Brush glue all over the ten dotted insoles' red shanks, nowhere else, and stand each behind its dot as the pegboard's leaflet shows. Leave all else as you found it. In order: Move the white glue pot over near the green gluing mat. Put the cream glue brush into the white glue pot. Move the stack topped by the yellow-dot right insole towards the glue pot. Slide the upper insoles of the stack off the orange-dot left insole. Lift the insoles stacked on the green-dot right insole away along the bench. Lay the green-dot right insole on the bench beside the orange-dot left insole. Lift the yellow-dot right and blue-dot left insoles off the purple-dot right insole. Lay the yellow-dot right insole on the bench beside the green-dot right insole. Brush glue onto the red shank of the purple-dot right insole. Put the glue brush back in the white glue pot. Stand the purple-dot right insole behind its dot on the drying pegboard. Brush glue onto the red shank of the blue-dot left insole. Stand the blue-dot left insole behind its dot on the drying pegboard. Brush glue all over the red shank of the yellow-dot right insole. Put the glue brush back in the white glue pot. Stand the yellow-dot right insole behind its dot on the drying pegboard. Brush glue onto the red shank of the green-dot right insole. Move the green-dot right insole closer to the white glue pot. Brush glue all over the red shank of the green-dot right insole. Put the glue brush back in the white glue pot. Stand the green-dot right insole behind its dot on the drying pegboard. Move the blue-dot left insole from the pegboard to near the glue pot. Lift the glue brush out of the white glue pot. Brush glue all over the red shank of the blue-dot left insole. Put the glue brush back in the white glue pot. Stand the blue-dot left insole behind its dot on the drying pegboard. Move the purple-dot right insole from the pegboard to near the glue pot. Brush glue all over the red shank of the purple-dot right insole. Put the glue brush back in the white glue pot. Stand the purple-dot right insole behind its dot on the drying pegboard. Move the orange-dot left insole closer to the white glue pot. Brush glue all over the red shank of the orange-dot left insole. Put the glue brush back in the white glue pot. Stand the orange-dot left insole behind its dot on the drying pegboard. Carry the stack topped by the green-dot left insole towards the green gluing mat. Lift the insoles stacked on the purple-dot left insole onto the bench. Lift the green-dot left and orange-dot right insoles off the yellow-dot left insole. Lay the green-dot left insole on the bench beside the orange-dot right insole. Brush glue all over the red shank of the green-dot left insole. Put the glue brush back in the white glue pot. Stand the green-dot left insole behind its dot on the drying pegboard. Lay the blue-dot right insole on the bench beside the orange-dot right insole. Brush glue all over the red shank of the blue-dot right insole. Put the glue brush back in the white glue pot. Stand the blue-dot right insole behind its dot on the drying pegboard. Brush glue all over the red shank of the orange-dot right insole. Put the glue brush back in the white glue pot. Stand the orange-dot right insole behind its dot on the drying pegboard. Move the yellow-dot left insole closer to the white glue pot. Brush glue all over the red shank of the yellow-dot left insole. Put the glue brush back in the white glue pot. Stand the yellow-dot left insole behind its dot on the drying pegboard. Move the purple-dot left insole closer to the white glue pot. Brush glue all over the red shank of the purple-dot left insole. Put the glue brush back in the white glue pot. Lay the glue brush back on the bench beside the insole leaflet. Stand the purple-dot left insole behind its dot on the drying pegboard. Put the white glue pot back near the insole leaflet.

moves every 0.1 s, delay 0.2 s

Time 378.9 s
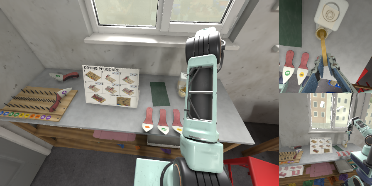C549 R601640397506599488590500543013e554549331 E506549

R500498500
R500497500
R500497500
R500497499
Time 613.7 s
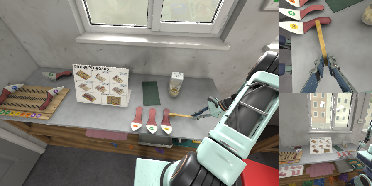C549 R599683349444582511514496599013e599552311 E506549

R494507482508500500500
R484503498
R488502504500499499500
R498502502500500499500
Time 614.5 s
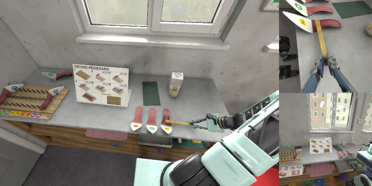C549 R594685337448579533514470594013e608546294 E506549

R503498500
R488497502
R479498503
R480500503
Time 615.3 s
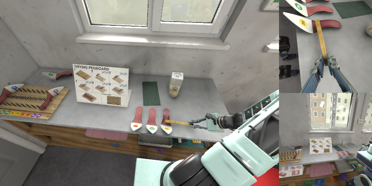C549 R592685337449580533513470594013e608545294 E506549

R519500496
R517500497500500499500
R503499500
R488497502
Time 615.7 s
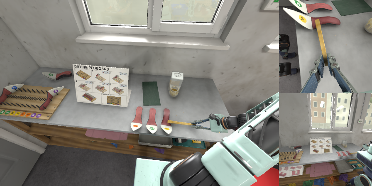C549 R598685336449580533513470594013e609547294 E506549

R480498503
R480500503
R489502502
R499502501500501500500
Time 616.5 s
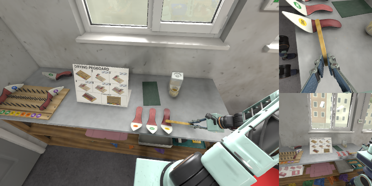C549 R594685337451580533514470594013e608545294 E506549

R504498500
R488497502
R479498504
R480500503
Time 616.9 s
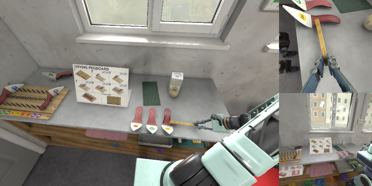C549 R599685336451581533514470594013e608546294 E506549

R489502502
R500502500500500500500
R510502498
R516501497
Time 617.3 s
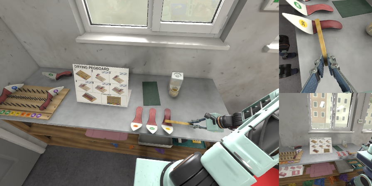C549 R592684337452581533513470594013e607544294 E506549

R519500497
R517500497500501499500
R501495501499501499500
R485490508497500500500
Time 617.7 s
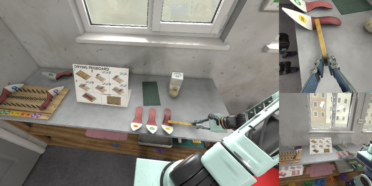C549 R598685336452581533513470594013e608545294 E506549

R485488523490500501500
R493490537484500503500
R496495543481499503500
R496500542481499503500
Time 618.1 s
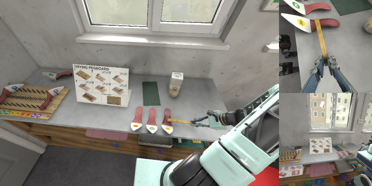C549 R596681341452583528514476596013e602542299 E506549

R495500539484501502500
R495499536488501502500
R496499521494500501500
R499500507
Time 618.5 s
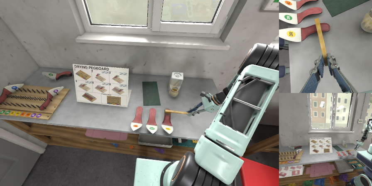C549 R593680359448586503514505599013e590551318 E506549

R500500501501501500500
hold
R501500496
R506500478505502499500
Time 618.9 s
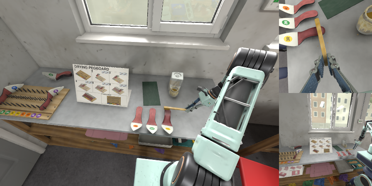C549 R592680364448585498514510598013e587555323 E506549

R510501459511503498500
R509502450516502498500
R504504451517501497500
R503508456515500497500e526488461
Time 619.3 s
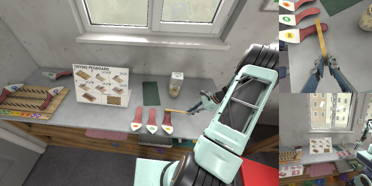C549 R595680355449586507517502599013e591549316 E506549

R504511460512499498500
R507509471
R507504484
R495502496
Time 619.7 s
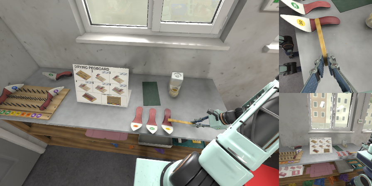C549 R597684336453584527517478596013e603543298 E506549

R484502502500500500500
R487502503500500499500
R498501501500500499500
R510501499
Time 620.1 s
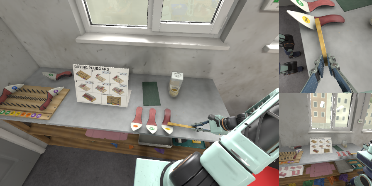C549 R595685332453583528517477596013e605543296 E506549

R517501497
R520500496
R518500496500500499500
R503498499
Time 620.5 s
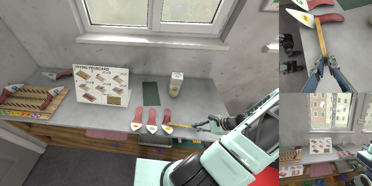C549 R598686332453584528517477596013e606544296 E506549

R487497503
R478498505
R479500504
R489502502
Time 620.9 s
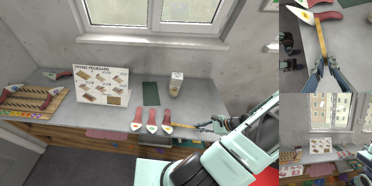C549 R600685332454584528516477596013e605544296 E506549

R499502500500501500500
R509501498
R517500497
R520500496500500499500
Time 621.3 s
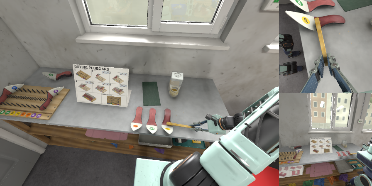C549 R594686332454584528517477596013e604543296 E506549

R518500496
R504498499
R487497503
R478498505
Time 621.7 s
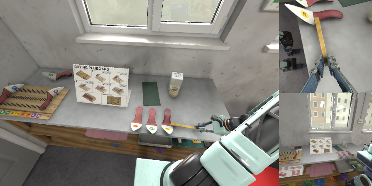C549 R602686331455585528517477596013e606544295 E506549

R479500504
R489502502
R499503501500500500500
R509502498
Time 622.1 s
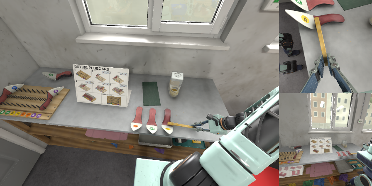C549 R595685332456585528517477596013e604542296 E506549

R517500496
R520500496500500499500
R518500496
R503498499
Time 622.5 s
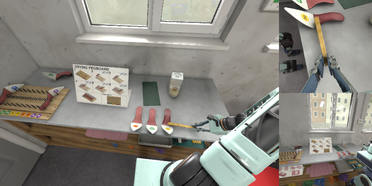C549 R598686332456585528517477596013e605543295 E506549

R488496503
R479498505
R479501504
R488502502
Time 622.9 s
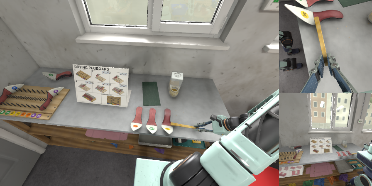C549 R600685332457585528517477596013e604542295 E506549

R499502500500500500500
R510501498
R517500497499500499500
R520500496
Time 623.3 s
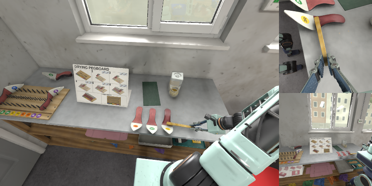C549 R594685332457586528517477596013e604541296 E506549

R517500497
R504498499
R487497503
R478498505
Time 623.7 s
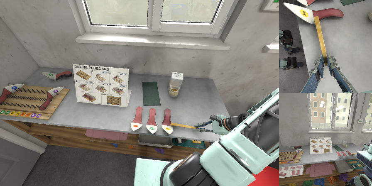C549 R602686331457586528516477596013e605543296 E506549

R479500504
R489502502
R499502500500501500500
R509501498
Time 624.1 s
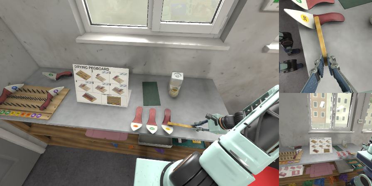C549 R595685332458586527516477596013e603541296 E506549

R517500496500500499500
R521501495
R518500496
R502496502
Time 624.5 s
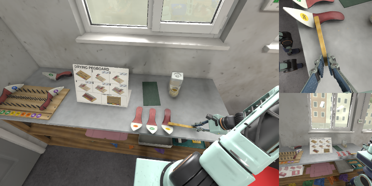C549 R598685332459587528517477596013e603541296 E506549

R485492511499500499500
R481489526495500500500
R487489539490500502500
R494493546486500503500
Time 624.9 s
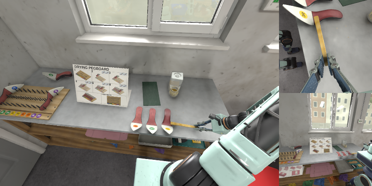C549 R599684333459587527517478596013e602540296 E506549

R498496544484500503500
R499498527489500502500
R500500508
hold
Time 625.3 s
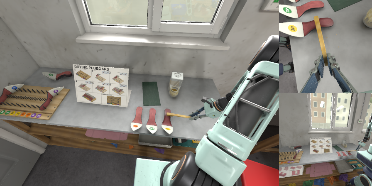C549 R596680351456589510517498599013e589544314 E506549

hold
R500492500
R499483502500500499500
R499473512500499496500
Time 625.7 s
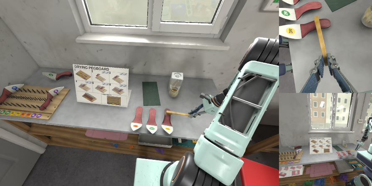C549 R595680353456589507517500599013e588545316 E506549

R498467524500497492500
R497464532499496490500
R497464534499496489500
R498465535500496489500
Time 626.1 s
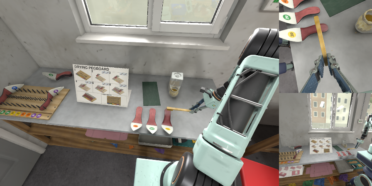C549 R595669358461592507515499599013e580538314 E506549

R498465535500495489500
R498465534499495489500
R498465534499496488500
R497465534499496488500
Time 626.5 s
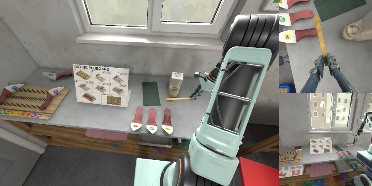C549 R594654374477597504508498600013e567532315 E506549

R497465534499496489500
R498465534499496489500
R498468531499496490500
R498476524499497492500
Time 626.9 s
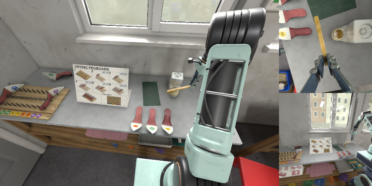C549 R593638389494600502501498600013e556532318 E506549

R500485515499498495500
R500493507
R500498502
R500500500500500500500
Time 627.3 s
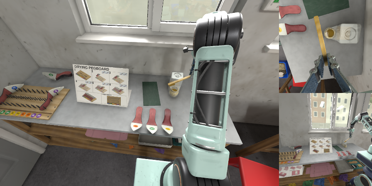C549 R592627399506600500496500600013e551535322 E506549

hold
R500501500500500499500
R499501503501500495500
R497500505501500491500
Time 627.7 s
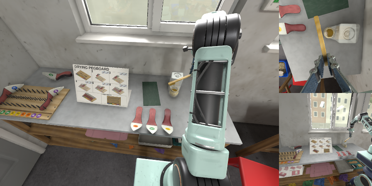C549 R592626400507600500496500600013e551536322 E506549

R496499507500500486500
R496500509500500483500
R496501510500500482500
R496500510501500482500
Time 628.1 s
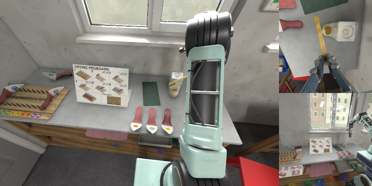C549 R591626402519598501496500600013e545535322 E506549

R496499510501500482500
R495499509500499482500
R495500509500500482500
R495501510501500482500
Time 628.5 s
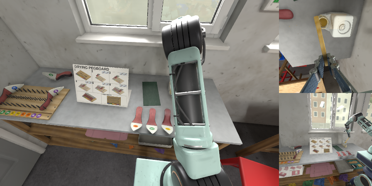C549 R589626406545589502496500600013e531539324 E506549

R495505508501500485500
R495511506501500490500
R496519503500500495500
R497524501500499499500
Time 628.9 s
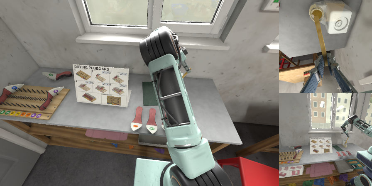C549 R587627410566575503496500600013e519547327 E506549

R499524500500499503500
R501522500500500505500
R503522500500500507500
R504521500500500507500
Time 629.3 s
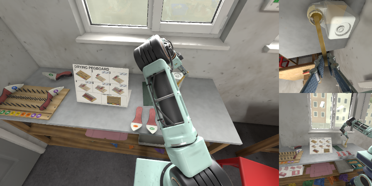C549 R586635411569572504495500600013e516553329 E506549

R505517499500500507500
R506514500500500508500
R507510500500500508500
R509509500500500508500
